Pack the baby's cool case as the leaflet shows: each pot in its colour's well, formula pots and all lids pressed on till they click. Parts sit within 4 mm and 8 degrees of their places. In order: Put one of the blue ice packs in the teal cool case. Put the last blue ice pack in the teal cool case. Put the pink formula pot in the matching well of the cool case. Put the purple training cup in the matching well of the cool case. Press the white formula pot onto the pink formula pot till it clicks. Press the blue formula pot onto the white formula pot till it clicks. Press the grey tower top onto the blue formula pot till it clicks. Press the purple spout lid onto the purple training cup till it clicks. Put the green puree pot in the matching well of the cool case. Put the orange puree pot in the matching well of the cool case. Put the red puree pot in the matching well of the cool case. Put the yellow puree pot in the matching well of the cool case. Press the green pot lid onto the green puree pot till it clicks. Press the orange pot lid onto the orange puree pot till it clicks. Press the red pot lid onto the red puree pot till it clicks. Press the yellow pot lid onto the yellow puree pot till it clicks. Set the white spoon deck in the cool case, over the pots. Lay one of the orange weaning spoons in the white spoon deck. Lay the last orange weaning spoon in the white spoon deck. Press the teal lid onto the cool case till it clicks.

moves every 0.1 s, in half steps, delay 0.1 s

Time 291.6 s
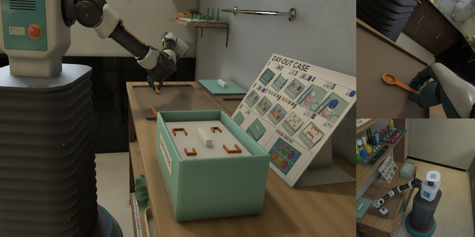C520 R483595627499600500400499493008t515534625i524556626m506558626r490540563l479539557e490556556

hold
Rr500500497l500500498
R497482497
R495466497500502500500
R486458494500510500500t502509498r499501499l500501499
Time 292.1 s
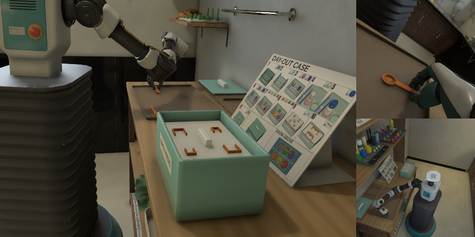C520 R482594627498600500400498493008t515534625i524556626m506558625r490540559l479539554e490555556

R472460489502520499500
R458468483502528499500
R449472481500534500500r500501499l500501499
R452478482501532502500
